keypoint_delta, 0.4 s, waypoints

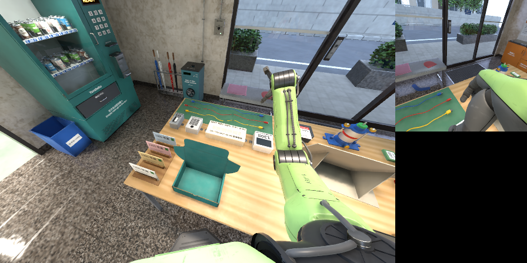R 363 396 574, -15 90 41, 93 -1 36, 31, tips 15 15 124, 15 78 125, 6 43 74, -10 40 66. Base. Head -8 48. Camera 771, 0 74 67, 100 0 0

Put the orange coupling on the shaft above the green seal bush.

R500499498496499498504499501t500499500i500500500m500500500r500500500 B531499473 E499501
